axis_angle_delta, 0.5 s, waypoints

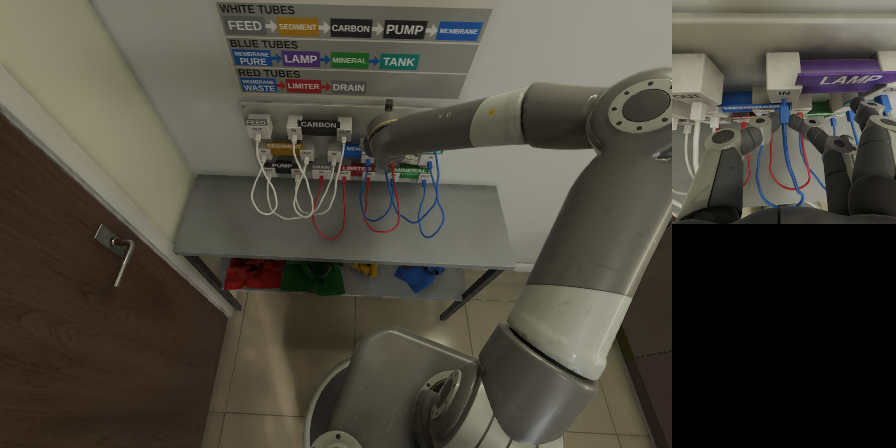R 670 302 1069, 62 15 -77, 24 -97 1, 7, tips 0 -16 175, 30 95 176, 0 14 178, -30 95 176. Base. Head 22 60. Camera 2 182 1769, 47 19 -86, 37 -93 0

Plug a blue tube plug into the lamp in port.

position: 0.1 -0.1 0.0; rotation: 0.25 -0.97 0.01 21.7; gripper: 0.0; thumb: 0.0 2.1 -1.0; index: 0.0 0.1 0.0; middle: 0.0 -3.6 -2.0; ring: 0.0 0.0 0.0
base: 0.0 0.0 0.0
